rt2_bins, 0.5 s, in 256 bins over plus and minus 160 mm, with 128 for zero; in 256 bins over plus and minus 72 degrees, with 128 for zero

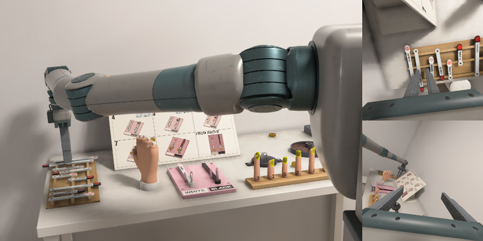R 546 -79 343, 35 94 -7, 87 -29 40, 128. L 516 823 42, 0 0 -100, -94 -33 0, 20. Camera -738 311 498, 96 11 -26, 10 -99 -4

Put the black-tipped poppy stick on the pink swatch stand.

0 128 128 128 128 128 128 0 132 129 128 128 128 128 215
